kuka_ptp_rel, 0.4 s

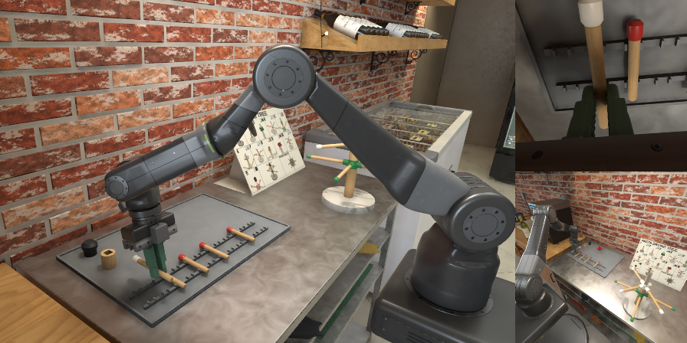R joints -34 64 55 7 71 31, 595 308 67, -21 0 -98, 0 -100 0, 11. Torso joints 539. Base. Camera 18 759 577, 54 -76 -35, -81 -59 5

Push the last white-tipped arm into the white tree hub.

PTP_REL {A1 3.95, A2 -2.52, A3 2.74, A4 -0.96, A5 2.78, A6 -1.89}
GRIP(0.0)
